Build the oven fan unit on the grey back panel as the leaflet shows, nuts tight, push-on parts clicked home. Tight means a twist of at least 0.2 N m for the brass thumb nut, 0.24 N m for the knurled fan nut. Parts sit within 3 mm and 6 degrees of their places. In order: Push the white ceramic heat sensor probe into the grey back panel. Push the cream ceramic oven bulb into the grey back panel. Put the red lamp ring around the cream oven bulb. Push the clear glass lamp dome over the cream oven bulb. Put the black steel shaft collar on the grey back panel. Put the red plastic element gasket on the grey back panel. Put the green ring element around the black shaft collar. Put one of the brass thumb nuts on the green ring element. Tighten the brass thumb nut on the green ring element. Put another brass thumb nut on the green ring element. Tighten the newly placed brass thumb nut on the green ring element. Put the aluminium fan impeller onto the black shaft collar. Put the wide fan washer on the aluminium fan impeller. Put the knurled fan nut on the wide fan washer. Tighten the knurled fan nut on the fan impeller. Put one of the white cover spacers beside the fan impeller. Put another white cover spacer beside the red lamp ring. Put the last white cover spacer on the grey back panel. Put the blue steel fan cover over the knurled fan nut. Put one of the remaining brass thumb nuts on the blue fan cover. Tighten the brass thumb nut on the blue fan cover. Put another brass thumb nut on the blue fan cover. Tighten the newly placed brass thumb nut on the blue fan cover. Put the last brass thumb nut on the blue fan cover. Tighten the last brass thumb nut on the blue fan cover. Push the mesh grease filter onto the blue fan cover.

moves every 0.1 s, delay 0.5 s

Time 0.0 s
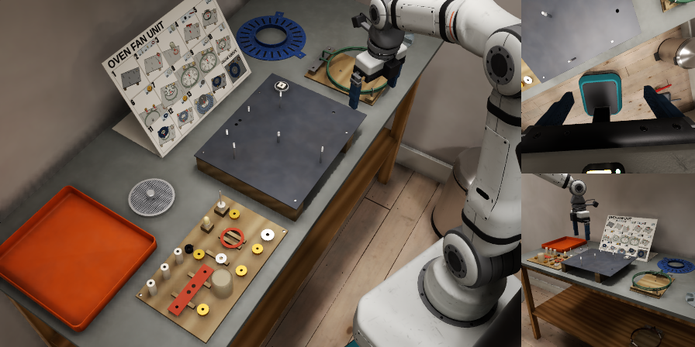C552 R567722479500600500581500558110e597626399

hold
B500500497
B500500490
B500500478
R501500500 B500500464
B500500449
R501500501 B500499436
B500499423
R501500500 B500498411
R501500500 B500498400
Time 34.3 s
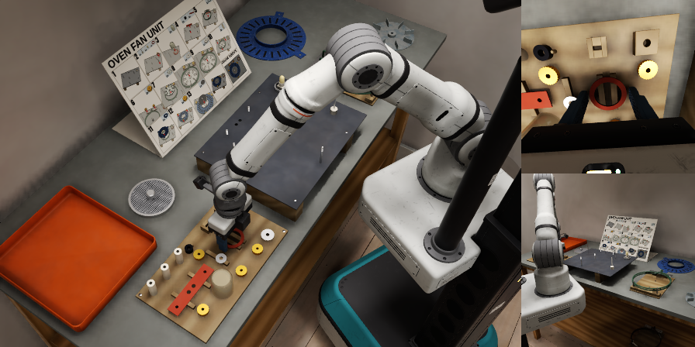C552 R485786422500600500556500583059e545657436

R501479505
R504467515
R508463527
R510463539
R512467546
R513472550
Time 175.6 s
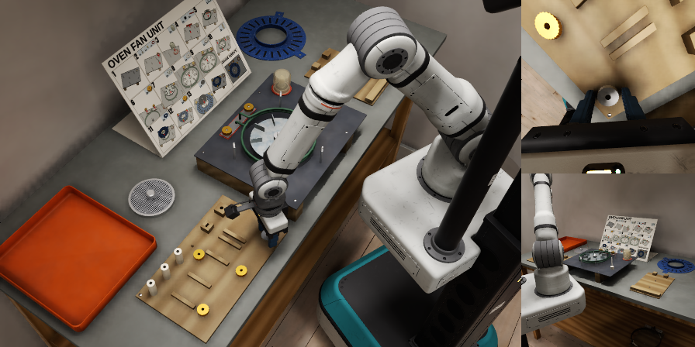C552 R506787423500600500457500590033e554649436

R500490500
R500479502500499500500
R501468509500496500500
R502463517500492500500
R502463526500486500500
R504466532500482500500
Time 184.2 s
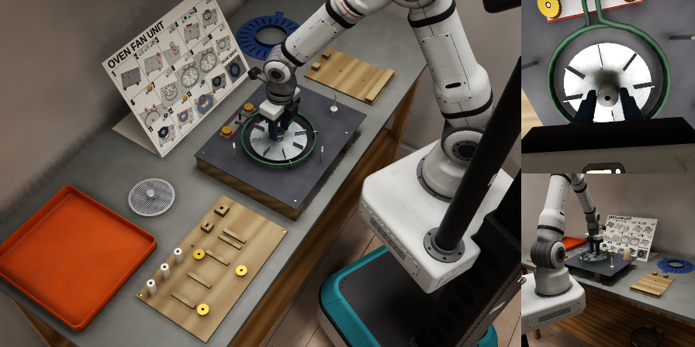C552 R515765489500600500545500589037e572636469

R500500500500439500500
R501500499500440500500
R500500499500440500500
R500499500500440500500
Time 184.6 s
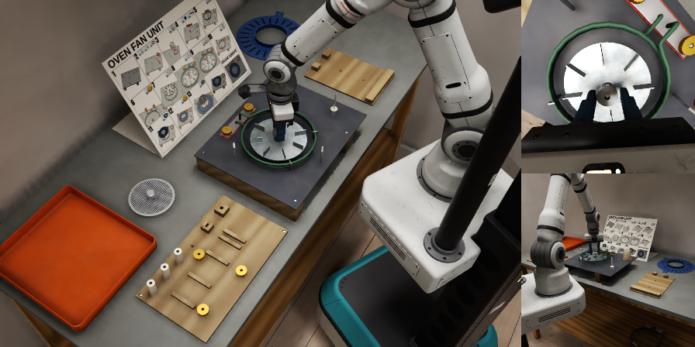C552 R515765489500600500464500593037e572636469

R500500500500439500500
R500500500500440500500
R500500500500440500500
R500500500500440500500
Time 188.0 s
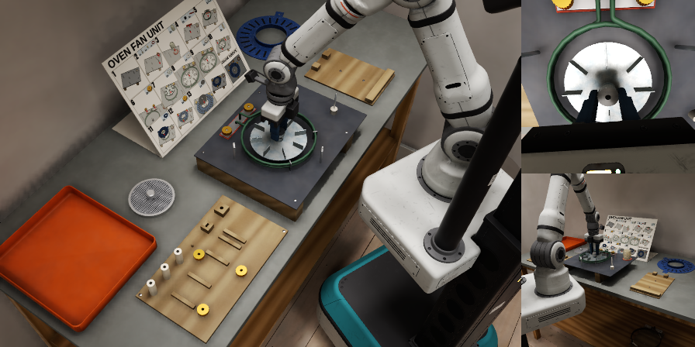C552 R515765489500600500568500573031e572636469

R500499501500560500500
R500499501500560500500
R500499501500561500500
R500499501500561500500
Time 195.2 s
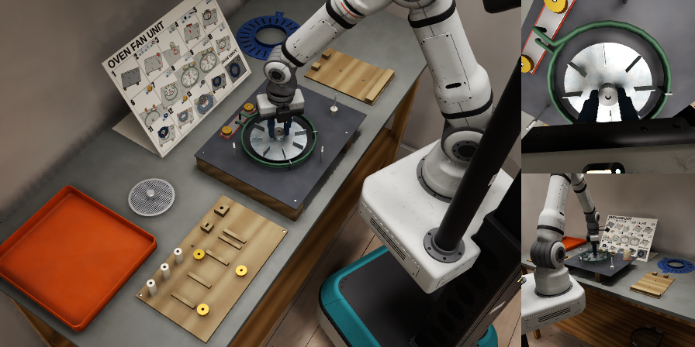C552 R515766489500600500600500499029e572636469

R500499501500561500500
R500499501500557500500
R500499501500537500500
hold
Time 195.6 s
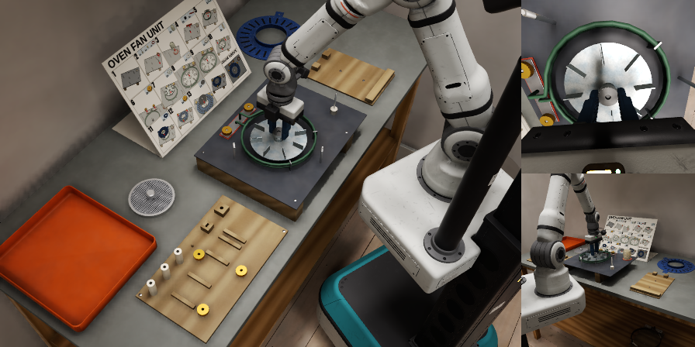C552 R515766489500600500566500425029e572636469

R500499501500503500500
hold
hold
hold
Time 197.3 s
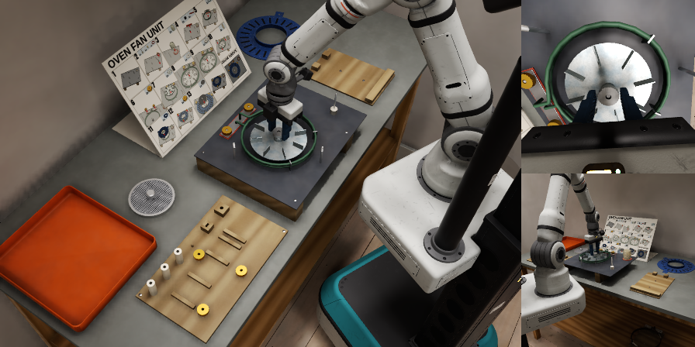C552 R515765489500600500585500447037e572636469

R500500500500440499500
R501500500500440499500
R500500500500439500500
R500499500500439500500
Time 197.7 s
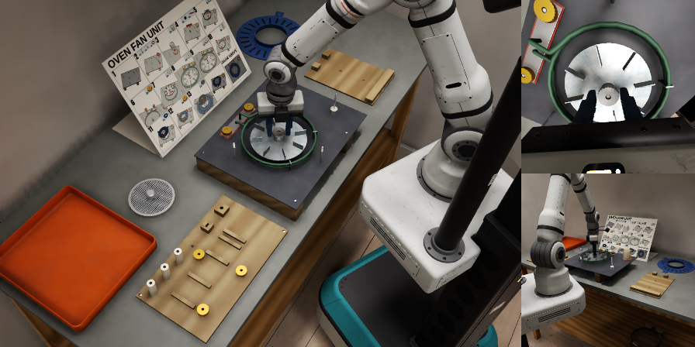C552 R515765489500600500596500527037e572636469

R500499500500440500500
R500500500500440500500
R500500500500440500500
R500500500500439500500
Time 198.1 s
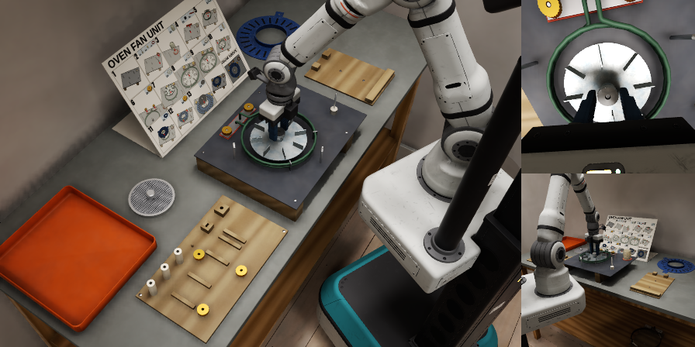C552 R515766489500600500545500589037e572636469

R500500500500439500500
R500500500500440500500
R500500500500440500500
R500499500500440500500
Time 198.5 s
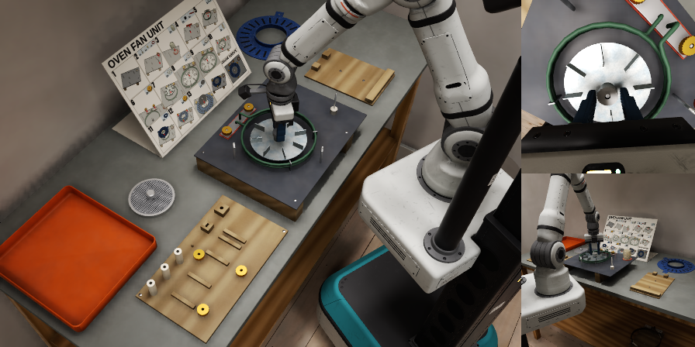C552 R515765489500600500464500593037e572636469

R501500500500439500500
R500500500500439500500
R500500500500443500500
R500499500500463500500
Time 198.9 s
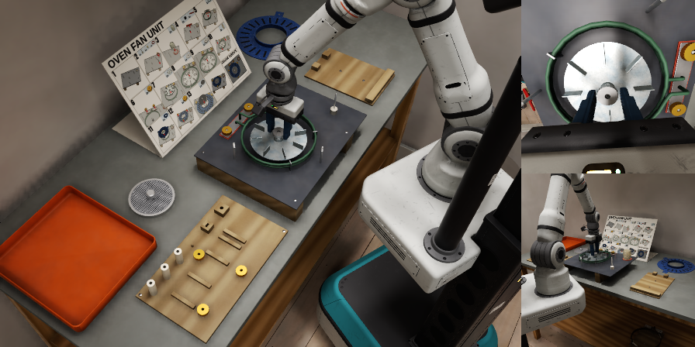C552 R514765489500600500407500536037e572636469

hold
hold
R500500500500500500500
hold
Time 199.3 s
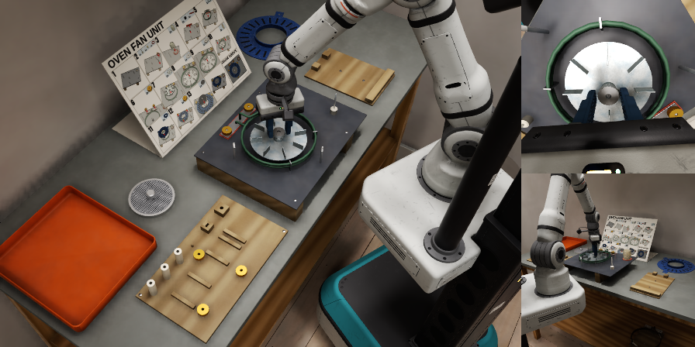C552 R514765489500600500410500456037e572636469

hold
R500500500500501500463
R500500500500505500500
R500500500500524500500
R500500500500545500500
R501500500500557500500
R500500500500560500500
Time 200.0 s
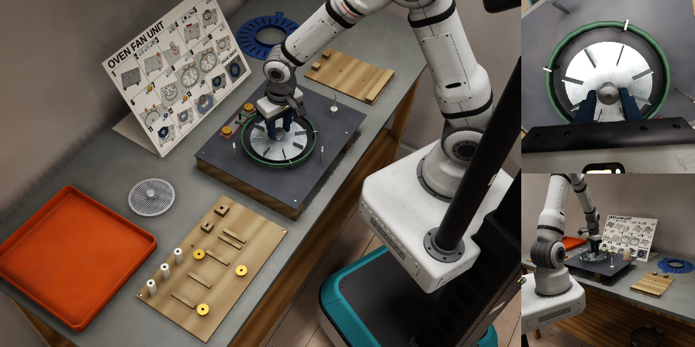C552 R515765489500600500417500444037e572636469

R500500500500561500500
R500500500500561500500
R500500500500560500500
R500500500500560500500
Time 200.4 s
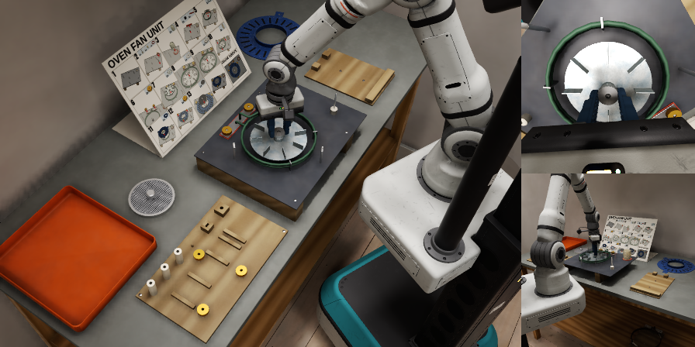C552 R515765489500600500400500502029e572636469

R499500500500561500500
R499499500500561500500
R499499500500560500500
R499499501500560500500
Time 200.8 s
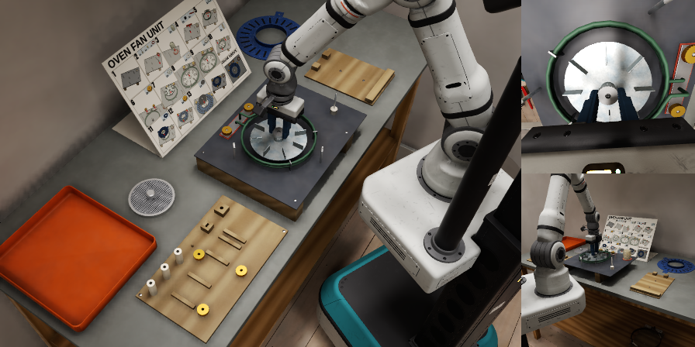C552 R515765489500600500427500568029e572636469

R499499501500561500500
R499499501500561500500
R499499501500560500500
R499499501500560500500
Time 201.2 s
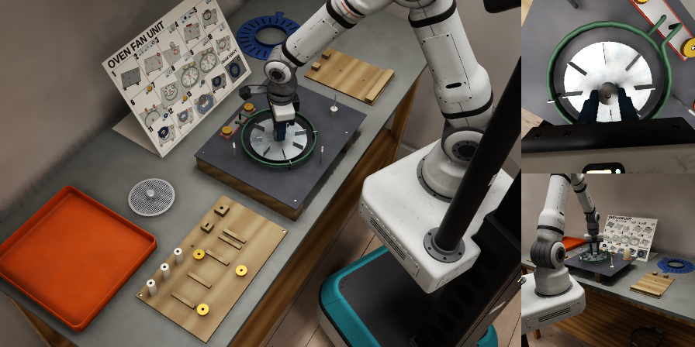C552 R515765489500600500512500599029e572636469

R499499501500561500500
R500499502500561500500
R500499502500560500500
R500499502500560500500
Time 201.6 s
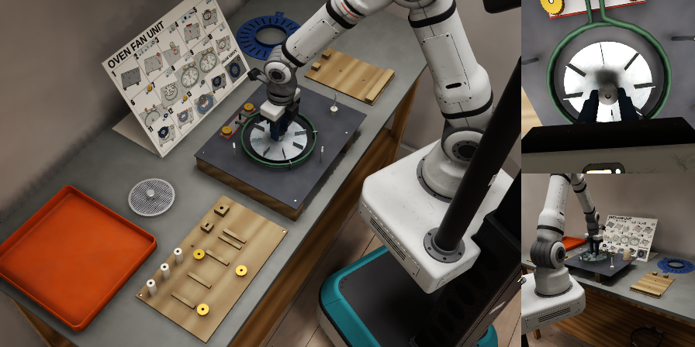C552 R515766489500600500582500558029e572636469

R500499502500561500500
R500499502500561500500
R501499502500560500500
R501499502500560500500
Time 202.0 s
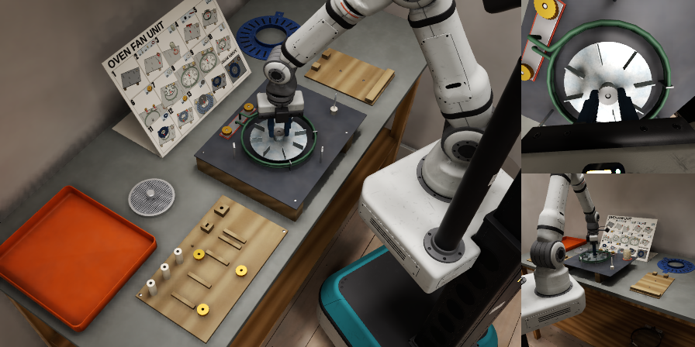C552 R515766489500600500599500489029e572636469

R501499501500561499500
R501499501500557499500
R501499501500537499500
R501499501500516500500
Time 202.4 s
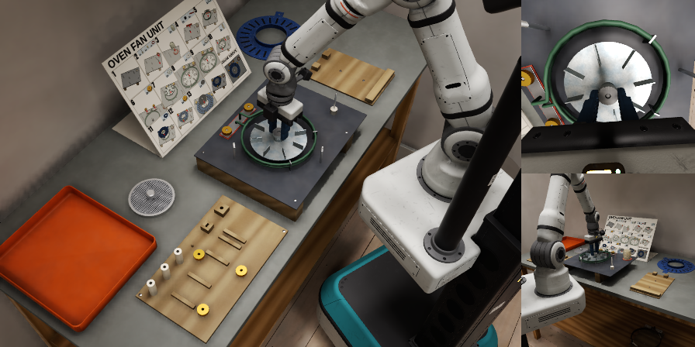C552 R514766489500600500558500419029e572636469

hold
hold
R501499501500499500510
R501499501500494500508
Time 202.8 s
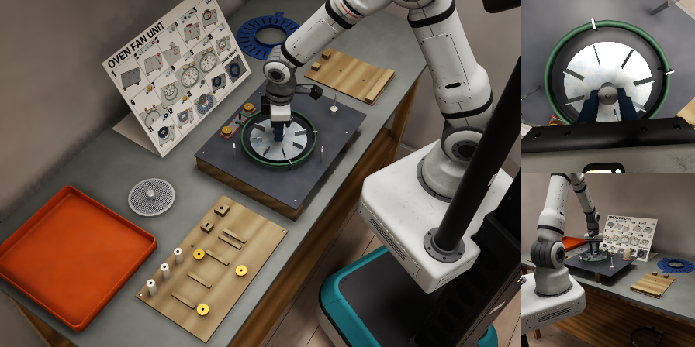C552 R514766489500600500488500401029e572636469

R501499500500476500500
R500500500500456500500
R500500500500444500500
R500500500500442500500
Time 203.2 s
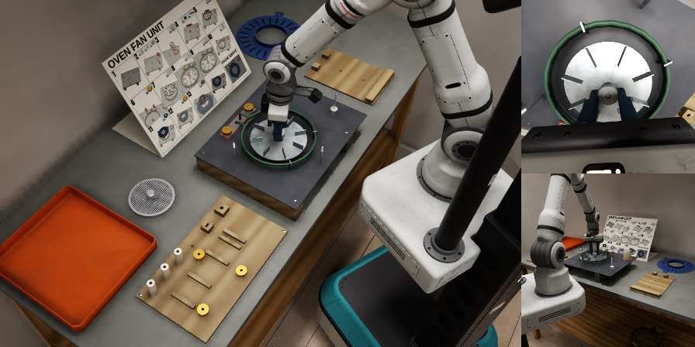C552 R514766489500600500487500401031e572636469

R500499500500442500500
R500499499500442500500
R500500500500442500500
R501500500500442500500
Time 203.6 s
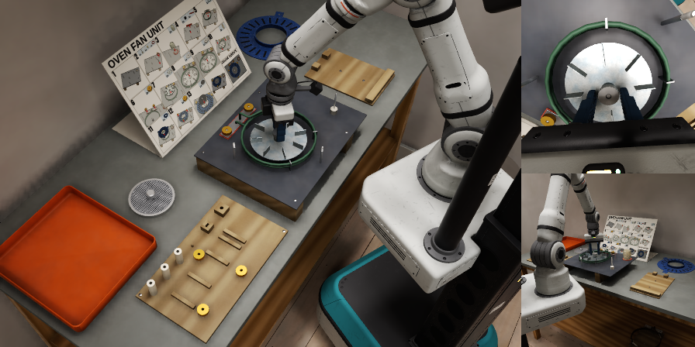C552 R515765489500600500536500407037e572636469

R500500500500441500500
R500500500500441500500
R500500500500442500500
R500500500500442500500
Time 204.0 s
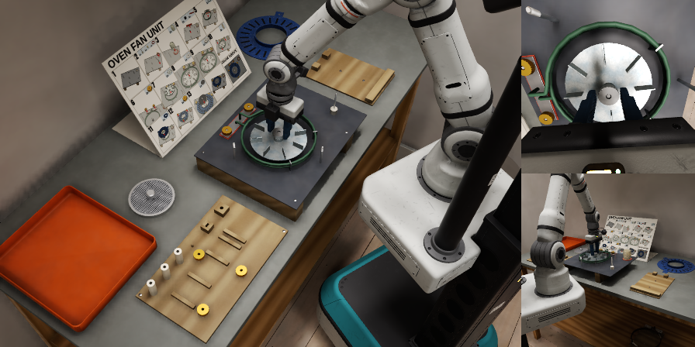C552 R515765489500600500592500461037e572636469

R500499500500442500500
R500500500500442500500
R500500500500442500500
R500500500500442500500
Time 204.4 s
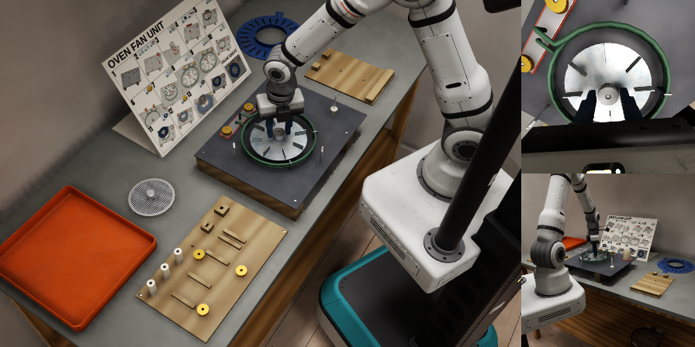C552 R515765489500600500592500540037e572636469

R500500500500441500500
R500500500500441500500
R501500500500442500500
R500499500500442500500
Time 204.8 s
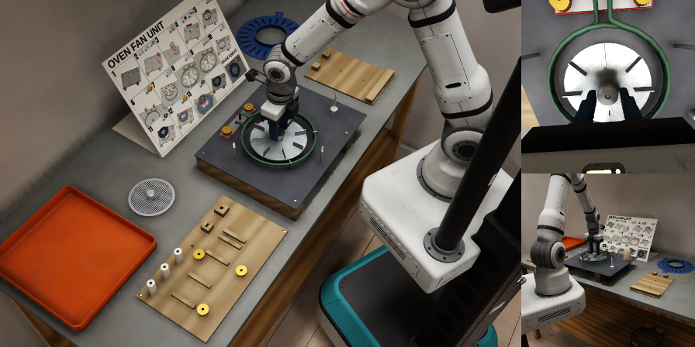C552 R515765489500600500535500594037e572636469

R500499500500442500500
R500500500500442500500
R500500500500442500500
R500500500500442500500
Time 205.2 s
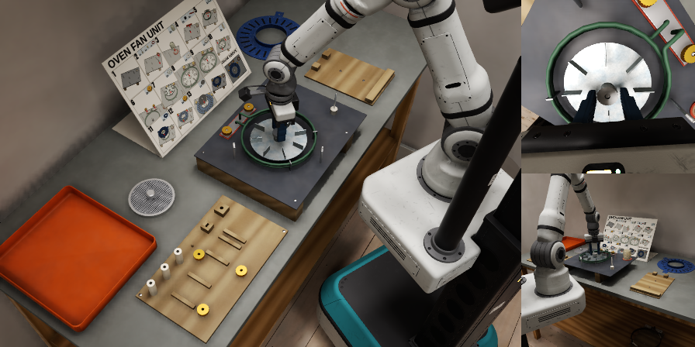C552 R515765489500600500448500586037e572636469

R500500500500442500500
R501500500500441500500
R500500500500441501500
R500499500500445501500
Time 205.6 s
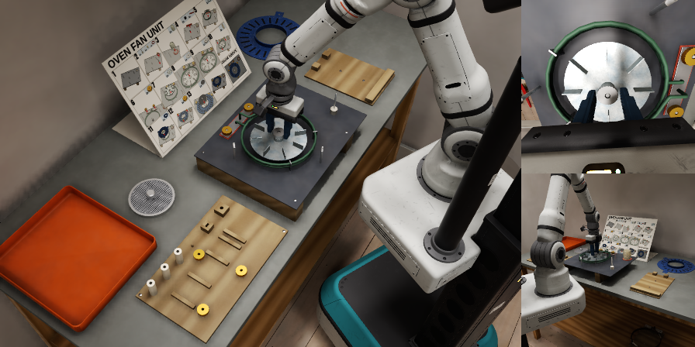C552 R515765489500600500402500522037e572636469

R500500500500465500500
R500500500500485500500
hold
hold
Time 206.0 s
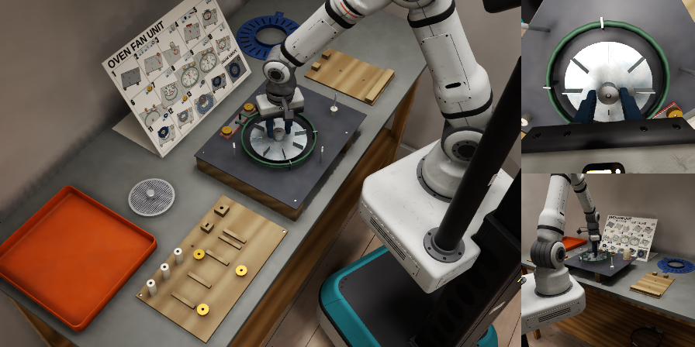C552 R515765489500600500412500453037e572636469

hold
R500500500500501500463
R500500500500505500500
R500499500500523500500
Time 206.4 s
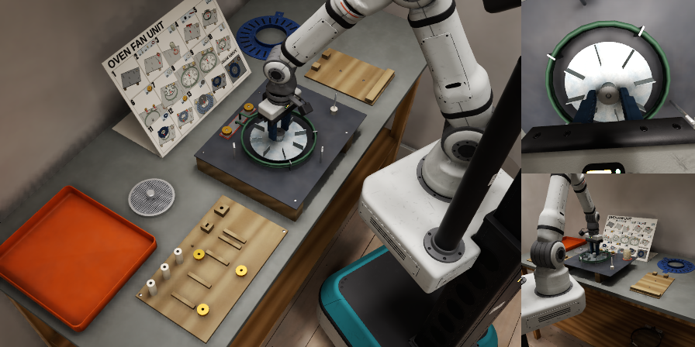C552 R515765489500600500431500428037e572636469

R500499500500542500500
R501499500500554500500
R501499500500557500500
R500499500500557500500
R500499500500557500500
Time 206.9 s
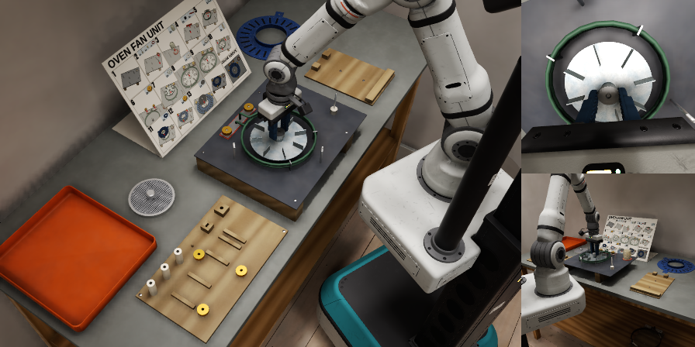C552 R514765489500600500423500436029e572636469

R500499500500557500500
R500499500500557500500
R500499500500557500500
R500499500500557500500
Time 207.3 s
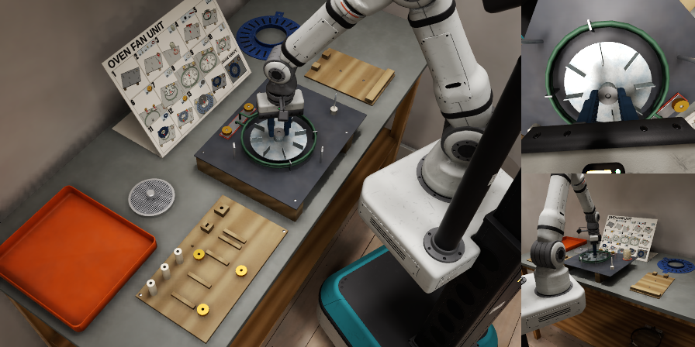C552 R515765489500600500400500507029e572636469

R500499500500557500500
R499499500500557500500
R499499500500557500500
R499499501500557500500
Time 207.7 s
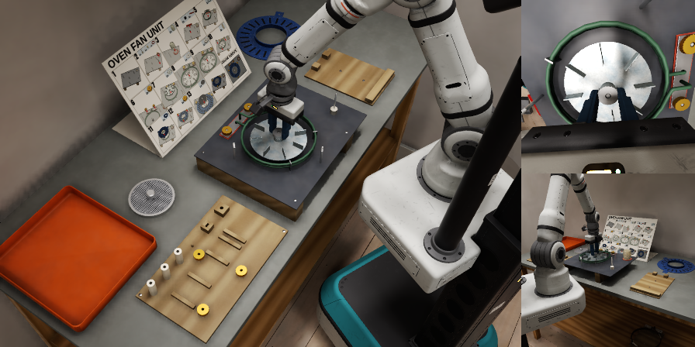C552 R515766489500600500434500575029e572636469

R499499501500557500500
R499499501500557500500
R499499501500557500500
R499499501500557500500
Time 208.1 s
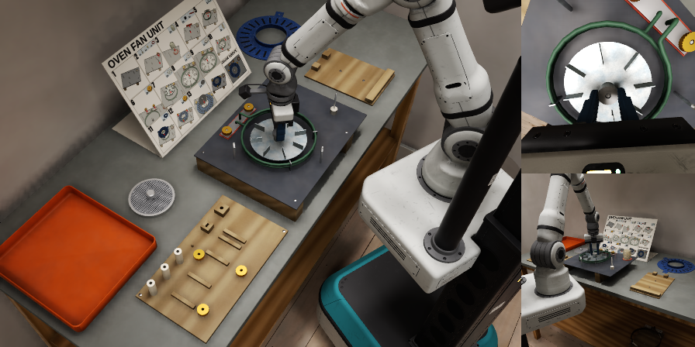C552 R515766489500600500507500600029e572636469

R500499501500557500500
R500499501500557500500
R500499501500558500500
R500499501500559500500
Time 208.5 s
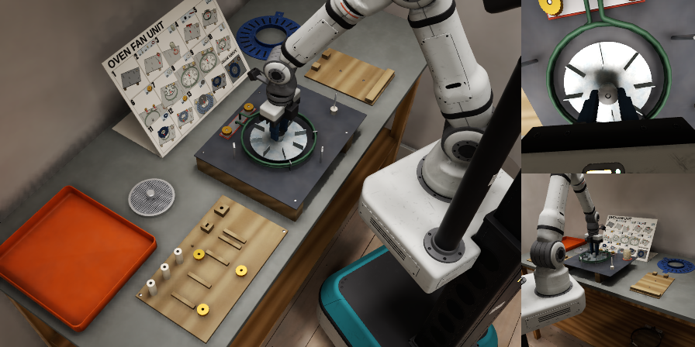C552 R515766489500600500581500558029e572636469

R500499500500560500500
R500499500501555500500
R500499500501536500500
R500499500500516500500
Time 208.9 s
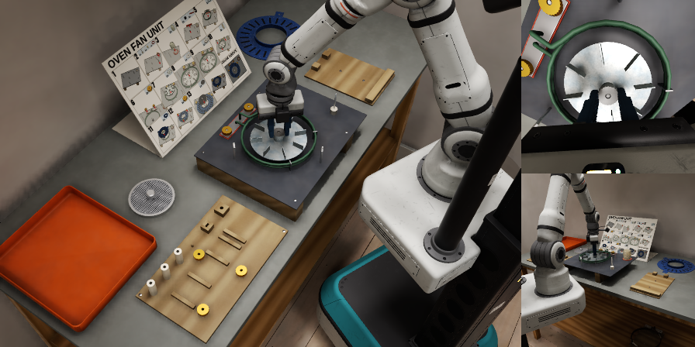C552 R515766489500600500600500495031e572636469

hold
hold
R500500501500508500500
R500500501500514500500
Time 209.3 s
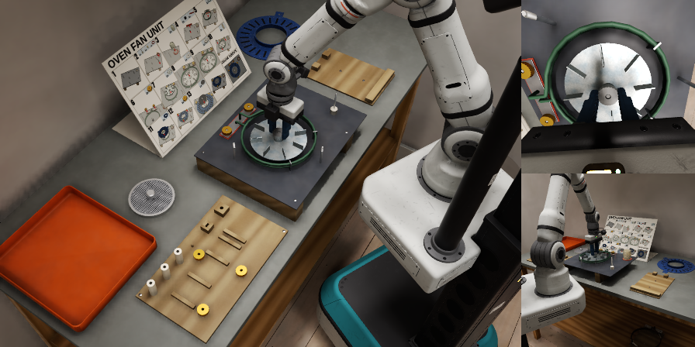C552 R515765489500600500574500433030e572636468

R500500500500513500500
hold
hold
R499500500500502500500
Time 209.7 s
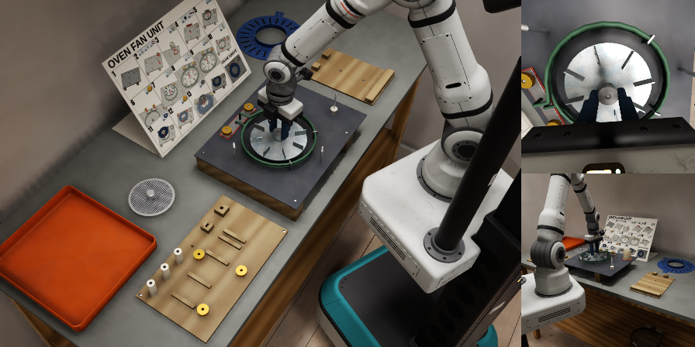C552 R515765489500600500571500429030e572636469

hold
hold
R499500500500501500510
hold
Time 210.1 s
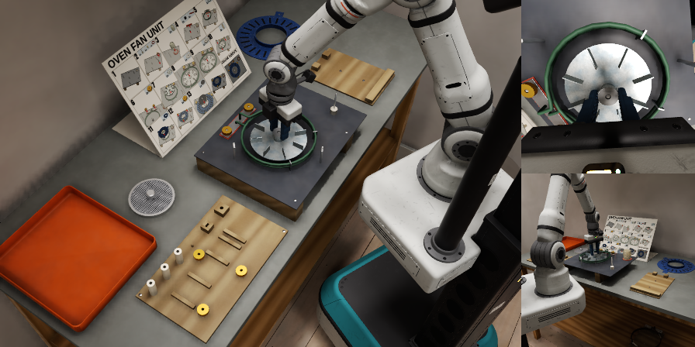C552 R515765489500600500563500422030e572636469

hold
hold
R501499500
hold
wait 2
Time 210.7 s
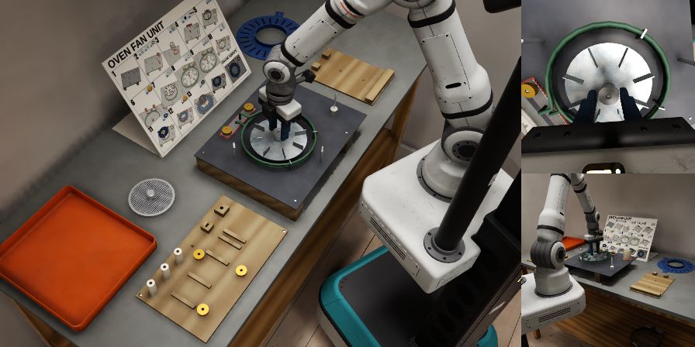C552 R514765489500600500562500422040e572636469

R499492498
R497483495500500500490
R489479484
R480482472
R471490461
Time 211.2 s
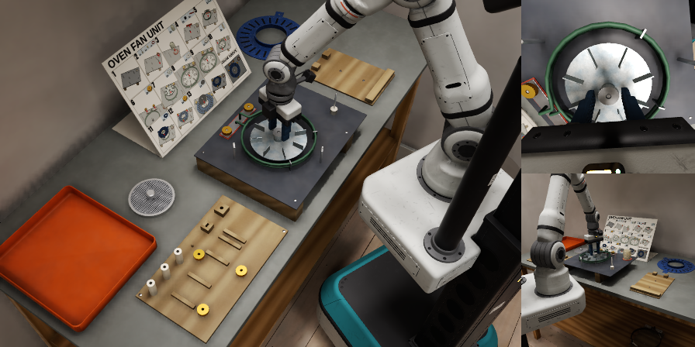C552 R515765489500600500562500422040e572636469

R468496456
R467501453
R467503453
R467506453
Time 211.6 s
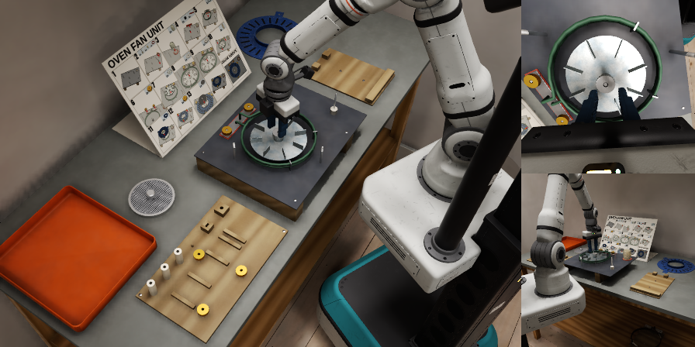C552 R510758483500600500562500422030e574634465

R467507454
R466508454
R467509453
R467510453
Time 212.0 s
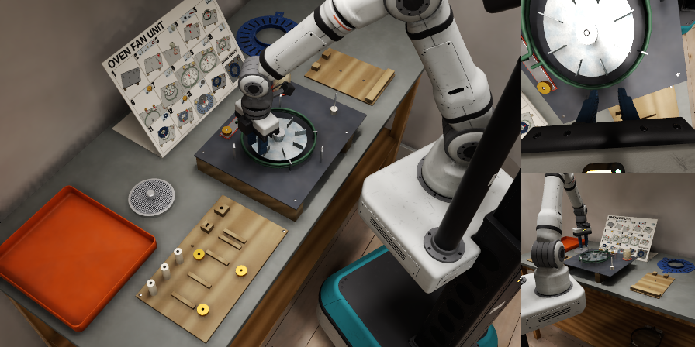C552 R497758465501600500562500421030e567638458

R467511454
R467511455
R468512454
R468513454
